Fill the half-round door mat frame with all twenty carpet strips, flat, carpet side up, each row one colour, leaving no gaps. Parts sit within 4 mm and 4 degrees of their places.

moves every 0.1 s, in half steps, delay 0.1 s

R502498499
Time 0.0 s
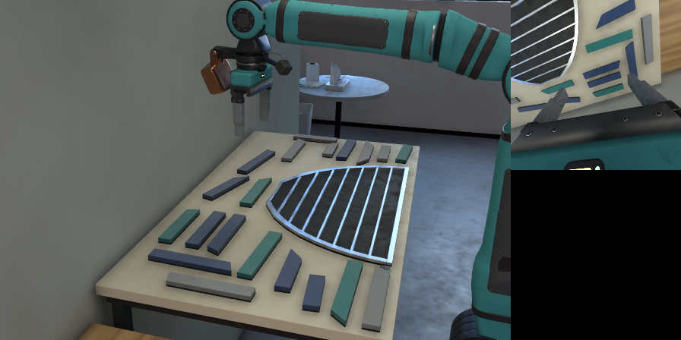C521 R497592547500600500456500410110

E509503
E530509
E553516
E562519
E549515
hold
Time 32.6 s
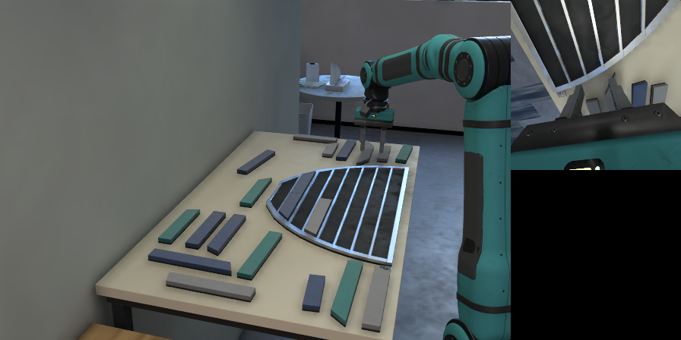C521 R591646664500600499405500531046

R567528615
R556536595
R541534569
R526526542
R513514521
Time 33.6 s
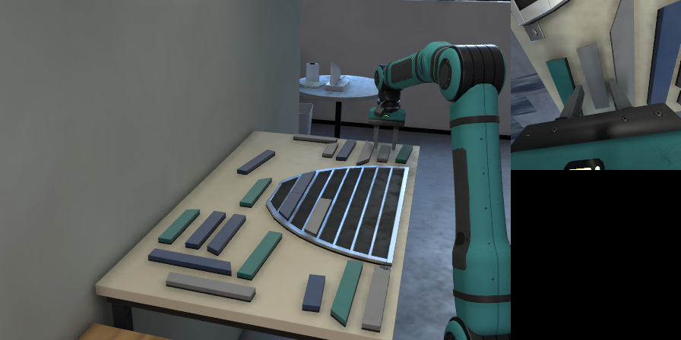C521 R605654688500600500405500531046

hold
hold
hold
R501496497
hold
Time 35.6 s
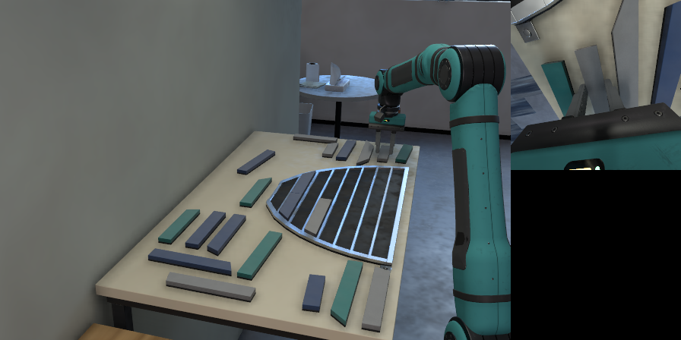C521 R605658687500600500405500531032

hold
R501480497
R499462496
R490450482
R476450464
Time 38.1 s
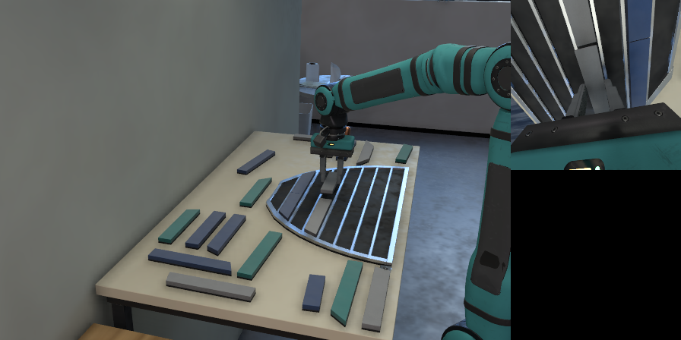C521 R551651610501600500405501531032

hold
hold
hold
R502508499
R502516499
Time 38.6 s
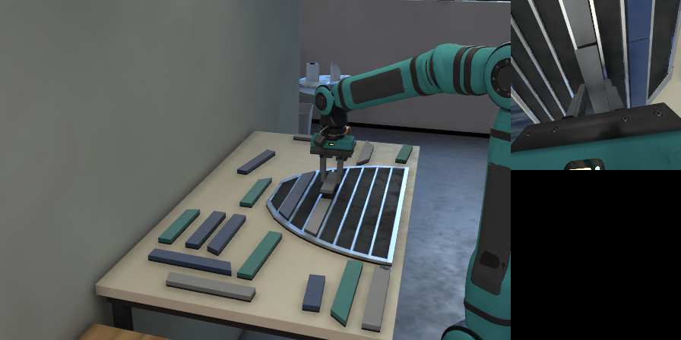C521 R551651610501600500405501531032

R501518497
R498512494
R498506492
R498504492
R500504494
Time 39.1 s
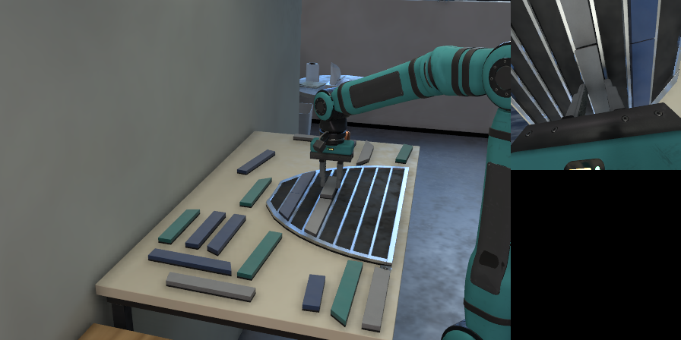C521 R550654609501600500405501531032

R501504496
R501508496
R501508497
R501508497
R501506497
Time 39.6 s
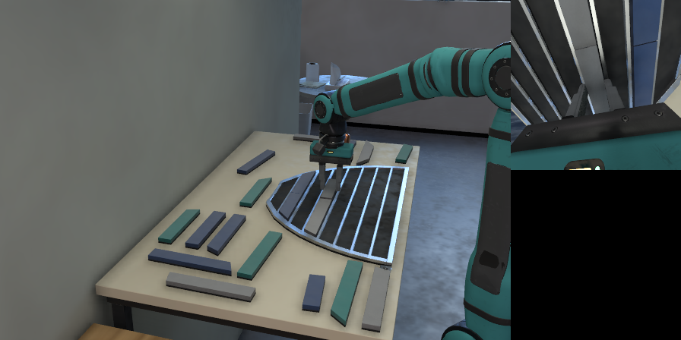C521 R550656609501600500405501531032

hold
hold
R501500497500500500500
hold
hold
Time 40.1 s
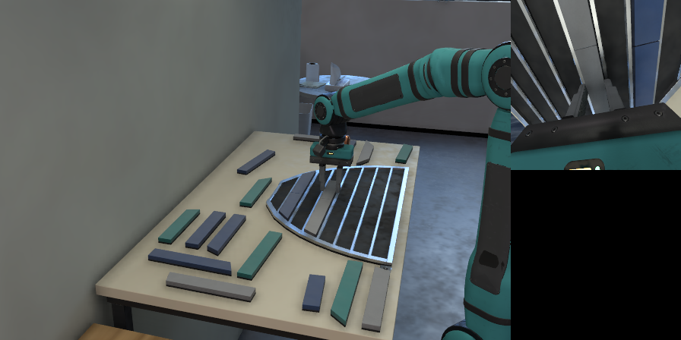C521 R550657609501600500405501531032

R501498497
hold
hold
hold
R501498497500500500515
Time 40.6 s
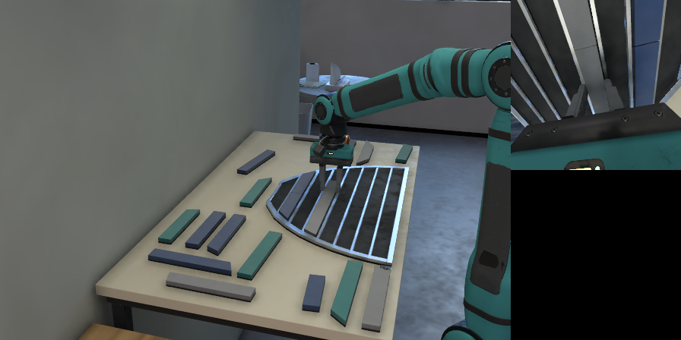C521 R550657609501600500405501531032

R501498497500500500507
hold
R499486498
R500472500
R502458512
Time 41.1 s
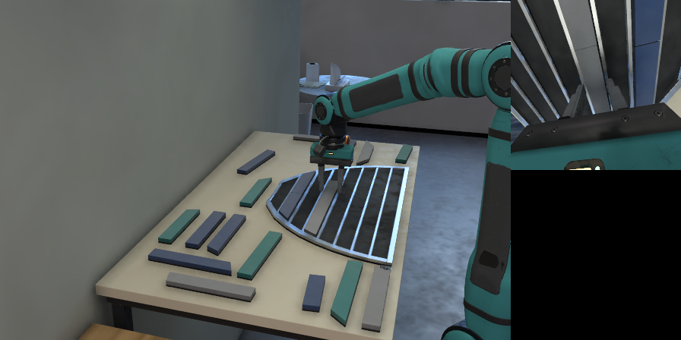C521 R550656609501600500405501531039

R506452532
R510454568
R514462601
R518474627
R520484639
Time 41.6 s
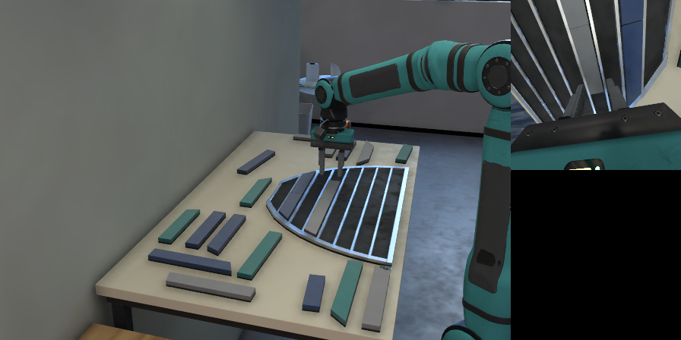C521 R552647622500600500405501531039

R521490642
R521494643
R520496641
R520498641
R520500641
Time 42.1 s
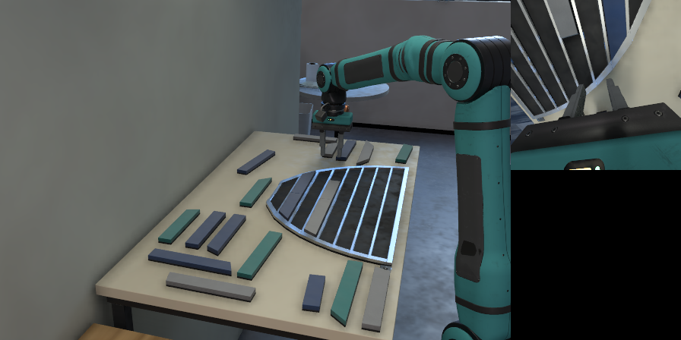C521 R556645654500600499405501531039

R520504641
R520512639503500501500
R518520635
R516530615
R513534592
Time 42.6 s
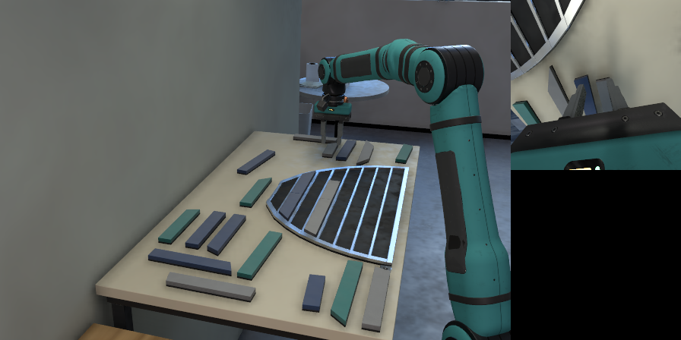C521 R561648686500600500405500531039

R510530562
R506520538
R503510516
hold
hold
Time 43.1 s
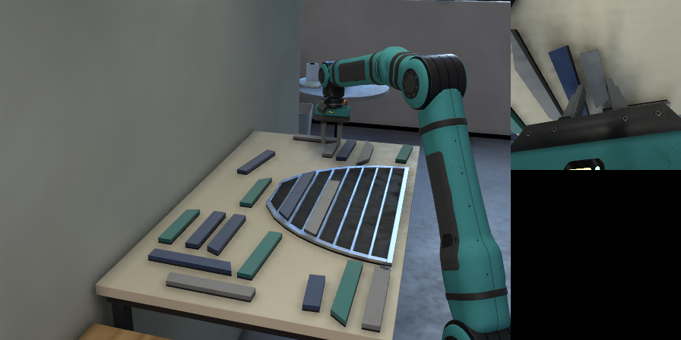C521 R562654697500600500405500531039

hold
hold
hold
hold
R500502500
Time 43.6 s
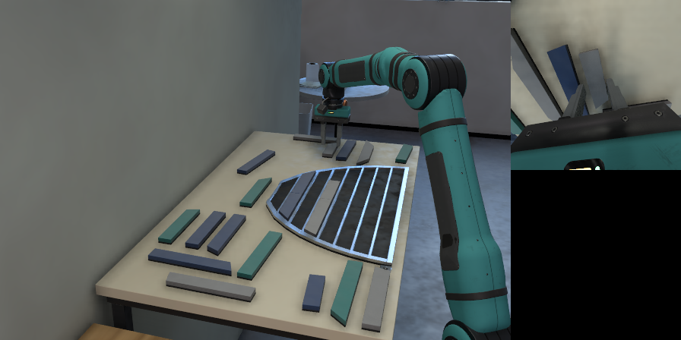C521 R562654697500600500405500531039

R500506500
R500510500
R499510498
R501510497
R501508497
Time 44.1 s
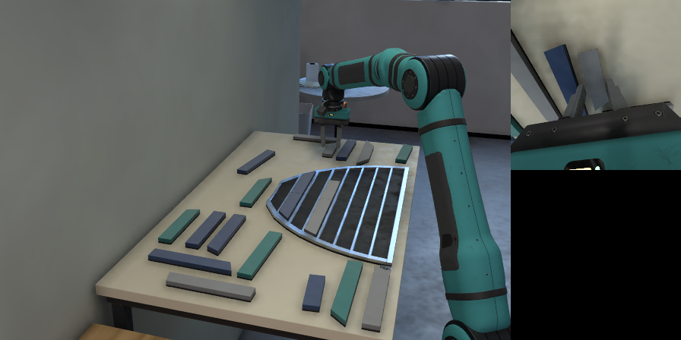C521 R562657698500600500405500531039

R501506497
hold
hold
hold
R501498497500500500461
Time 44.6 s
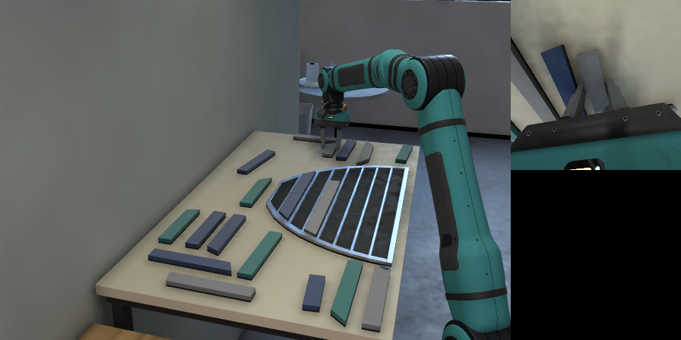C521 R562658698500600500405500531039

hold
hold
hold
hold
hold
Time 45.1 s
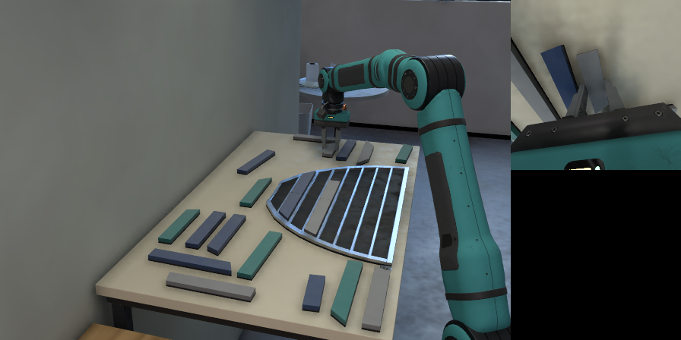C521 R562658698500600500405500531032

R499480498
R501462496
R500448481
R500448462
R499458427
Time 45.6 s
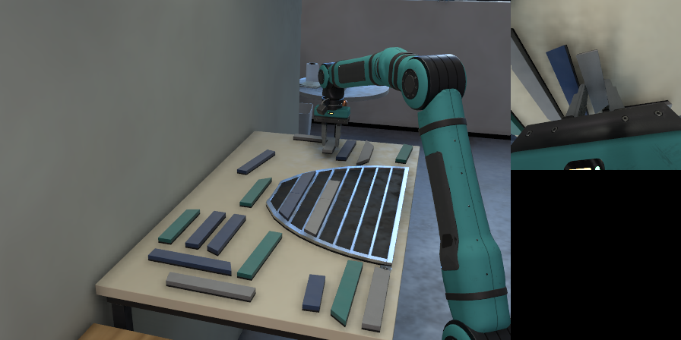C521 R562652696500600500405500531032

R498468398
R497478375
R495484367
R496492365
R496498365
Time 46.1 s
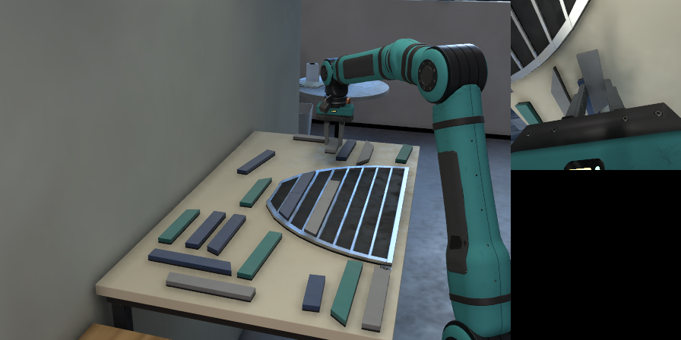C521 R561647672500600501405500531032

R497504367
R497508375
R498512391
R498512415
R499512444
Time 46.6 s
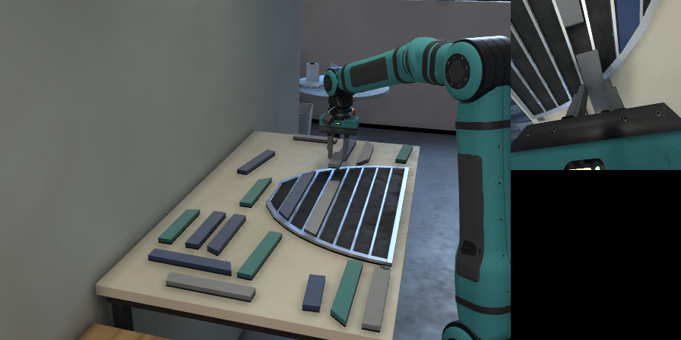C521 R560649645500600501405500531032

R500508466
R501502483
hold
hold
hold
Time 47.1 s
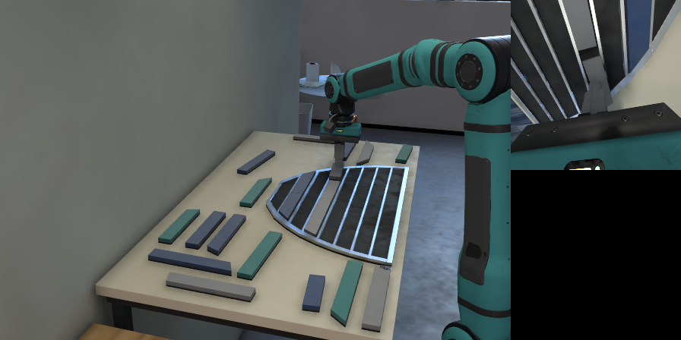C521 R560651639500600500405500531000

R501470497
R501442497500500500540
R501410497500500500540
R501398497500500500540
R501406497500500500521
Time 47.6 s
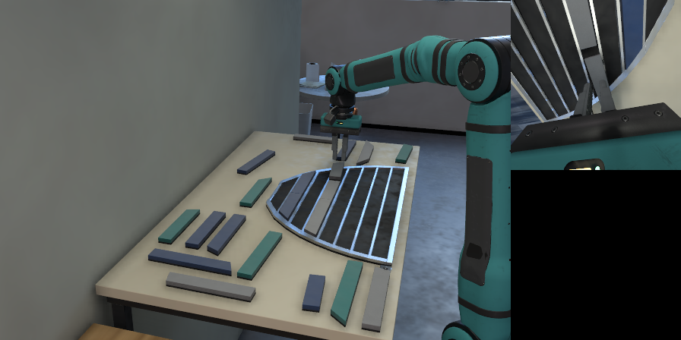C521 R560641639500600500405500531036

R501428497
R499456498
R499476498
R501488497
R501494497
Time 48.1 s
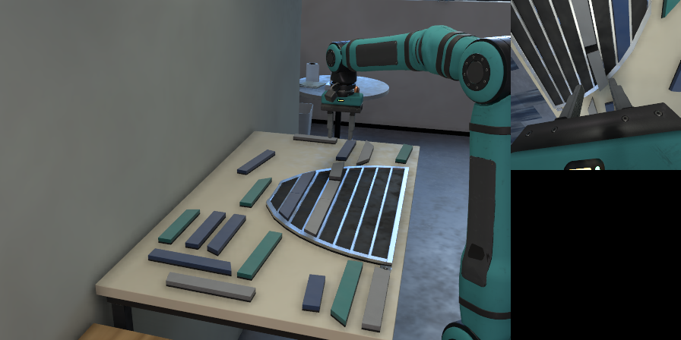C521 R560628639500600500405500531047

hold
hold
hold
hold
hold
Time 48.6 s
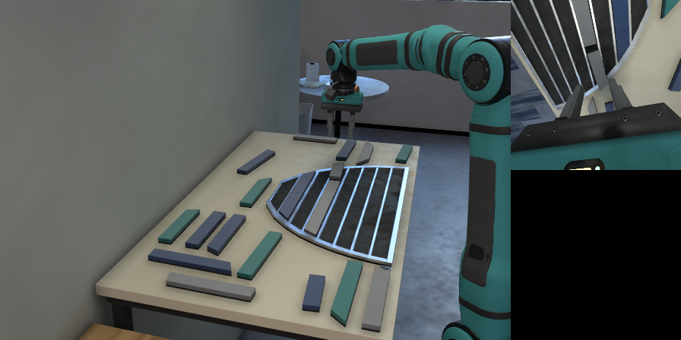C521 R560628639500600500405500531047

R500508500
R501522502502496499500
R498550507503494501500
R499570511503492501500
R497576511501492502500
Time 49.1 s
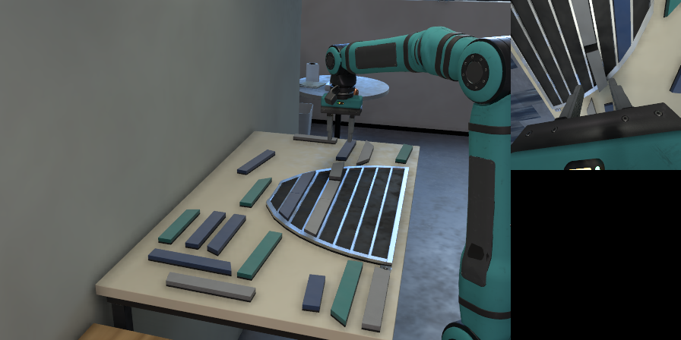C521 R560634640500600501404500529047

R498568509501492502500
R499548504
R501532502
R500514500
hold
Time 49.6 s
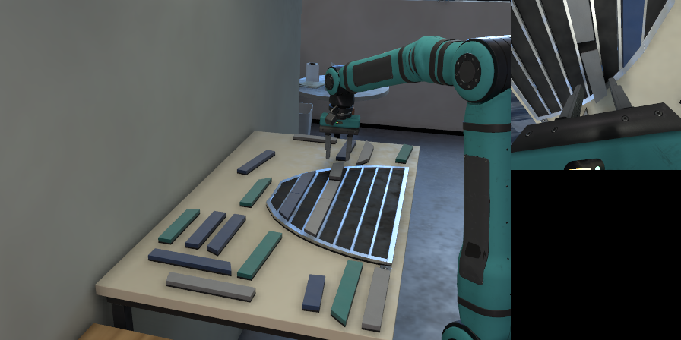C521 R560647642499600501403499525047

R501500498
R501498498
hold
hold
hold
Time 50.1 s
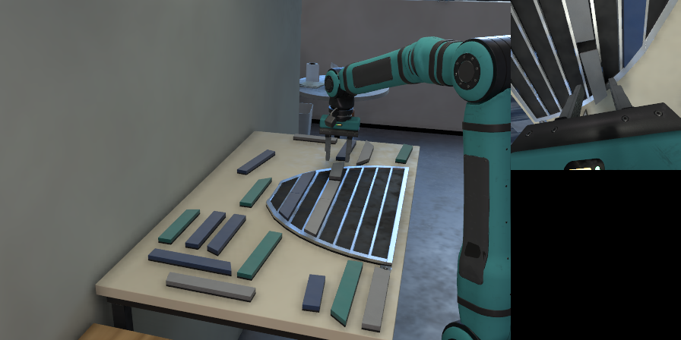C521 R560647643499600501403499525047

R501502498
R501508498
R500516498500498498500
R500520498
R500518498
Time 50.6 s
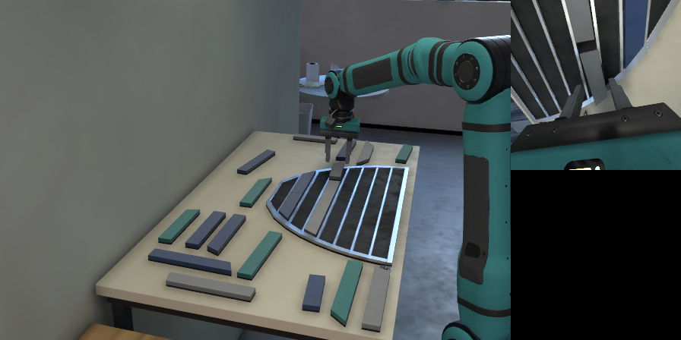C521 R560650642499600501403499524047

R501514498
R501510498
R500510498
R500510498
R500510498
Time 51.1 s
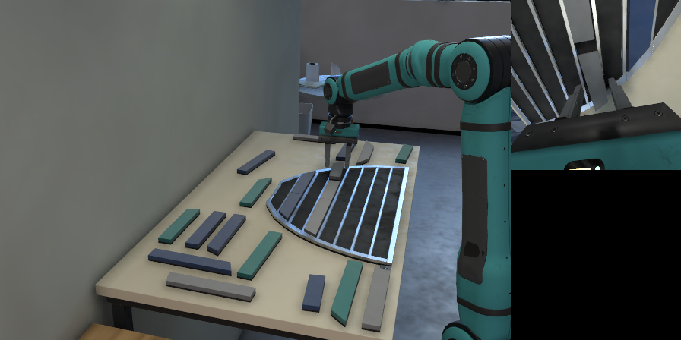C521 R559653643500600501403500524047

R501508498
R501506498
hold
hold
hold
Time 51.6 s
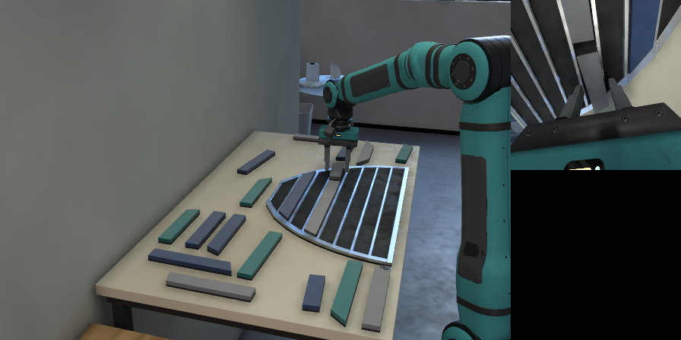C521 R560655643500600501403500524047

R501498498502500500460
R501498498502500500460
R501496498500500500467
hold
hold
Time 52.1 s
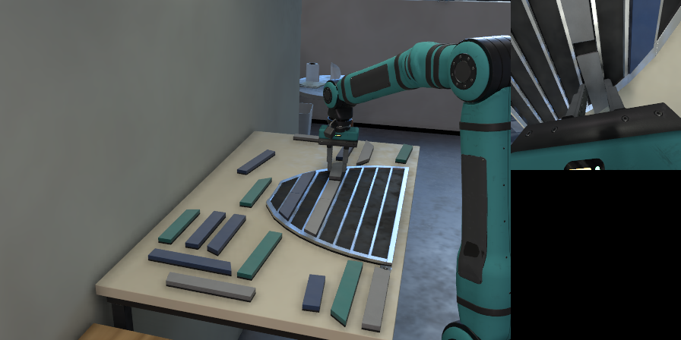C521 R560655643500600501403500524032

R500498498
hold
hold
hold
hold
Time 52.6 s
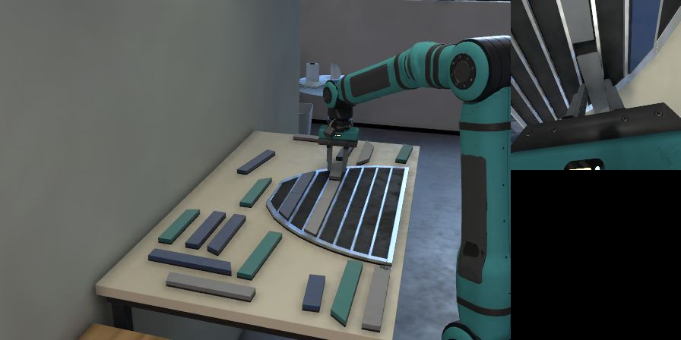C521 R559655643500600501403500524032

hold
R501480498
R501462498
R501452496500502500500
R502456491500504500500
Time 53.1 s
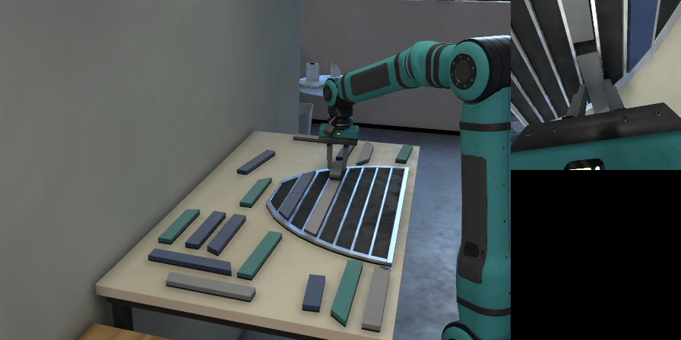C521 R560652643500600501403500524032

R503472487500506500500
R504488483498508500500
R504506482498508501500
R502518485498508501500
R501518489
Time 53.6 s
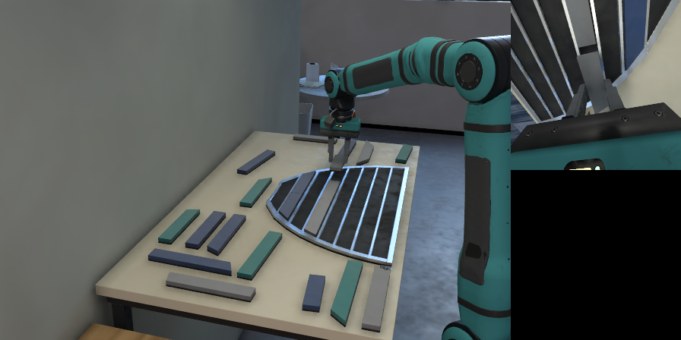C521 R560649640500600500404500529032

R501512491
hold
hold
hold
hold
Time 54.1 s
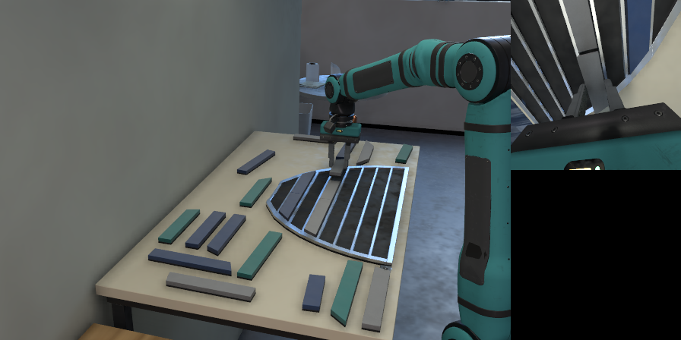C521 R560651639500600500405500530032

hold
hold
hold
R501508497
R501516497499502498500
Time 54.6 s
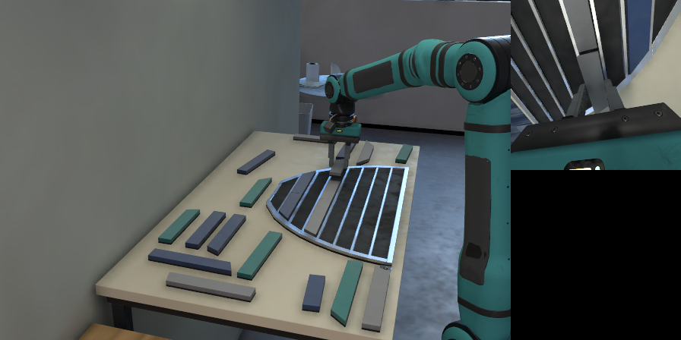C521 R560651639500600500405500530032

R501518496
R498512494
R499504492
R499502492
hold
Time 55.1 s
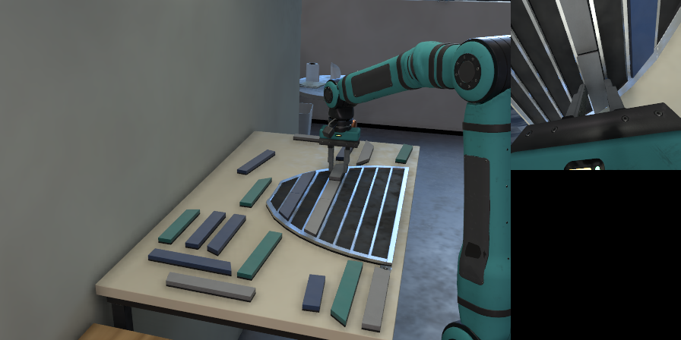C521 R560654638500600499405501531032

R501502496
R501502497
R501504497
R500506500
R500508500
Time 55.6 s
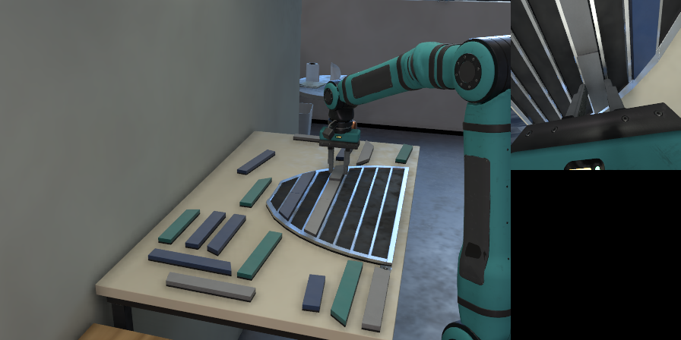C521 R560656638500600499405501531032

R500508500
R501506497
hold
hold
hold
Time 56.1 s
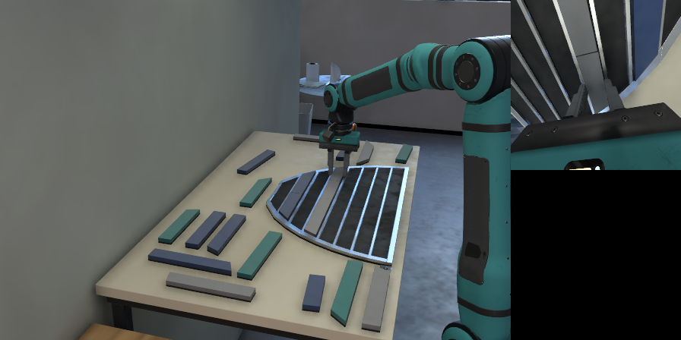C521 R560657638500600499405500531032

R501498497
hold
hold
hold
hold
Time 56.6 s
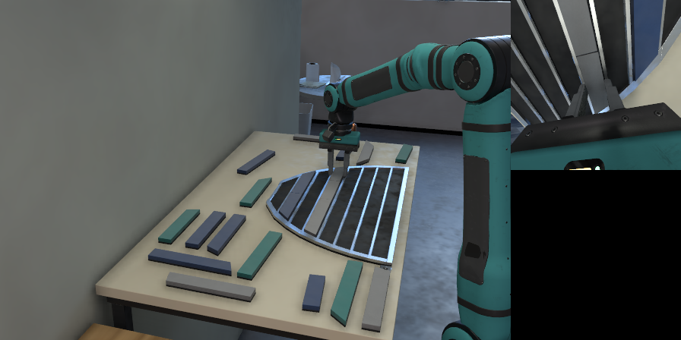C521 R560657638500600499405500531032

hold
hold
hold
R501498497500500500514
R501498497500500500507
